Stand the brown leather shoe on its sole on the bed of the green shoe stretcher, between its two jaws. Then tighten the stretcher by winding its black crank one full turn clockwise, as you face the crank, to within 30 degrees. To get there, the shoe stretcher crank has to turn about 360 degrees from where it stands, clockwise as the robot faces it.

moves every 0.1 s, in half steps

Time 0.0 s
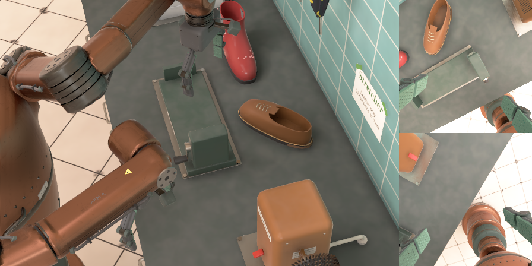C550 R462807447500600500450500414138e401747385 L493793543500600500450500414138e433725476

hold
L505504503
L513512506500502500495
L529528514
L543544521500504500491
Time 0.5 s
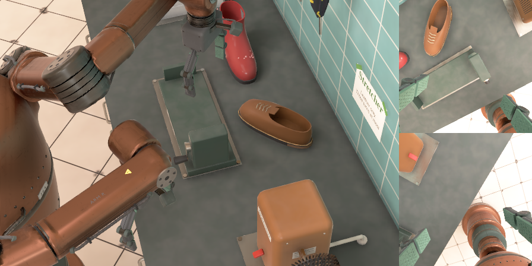C550 R462807447500600500450500414138e401747385 L495794543500600500449500414133e435726477

L561562531500506500500
L577578539500508500494e575534542
L588588544500508500500e584542551
L596596547501508498493e587548557
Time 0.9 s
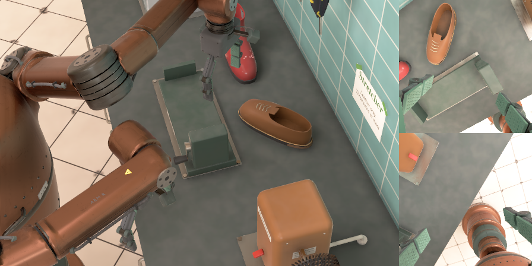C550 R462807447500600500450500414138e401747385 L506805549499600500446499416123e447731483

L598598548499508497500
L598600548499508497496
L593602547499508497500
L588606544
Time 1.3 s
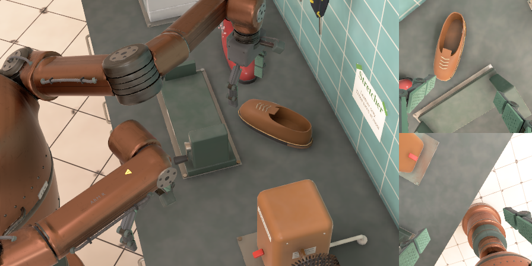C550 R462807447500600500450500414138e401747385 L521821557498600500442499418116e461741493

L578602537501506496500
L567594532
L551576524
L536558519499502497500
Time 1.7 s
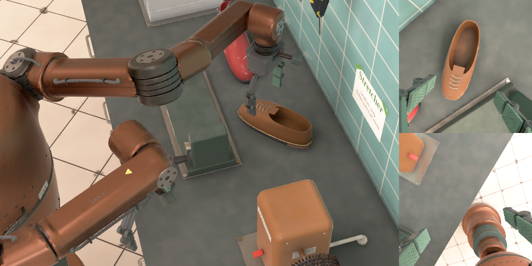C550 R462807447500600500450500414138e401747385 L533837562499600500440499420116e470752502

L522536510
L511518505
hold
L500500500501500498500
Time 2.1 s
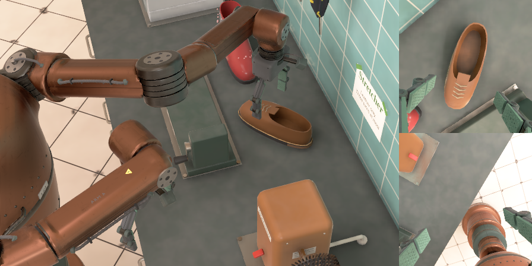C550 R462807447500600500450500414138e401747385 L536842564500600500440499420116e472756504

hold
hold
L503508499
L504518498e502504504
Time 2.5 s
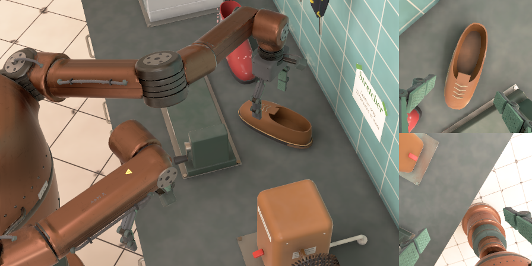C550 R462807447500600500450500414138e401747385 L536842564500600500440500420116e472756504

L507536497
L508550496500500500497
L511564495
L509570494500498500496
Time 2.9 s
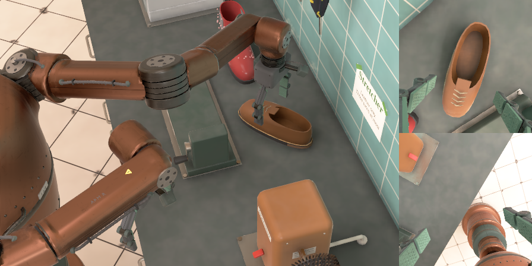C550 R462807447500600500450500414138e401747385 L537849563500600500440500420113e473759505

L509570494
L506566494
L505554496
L502542497
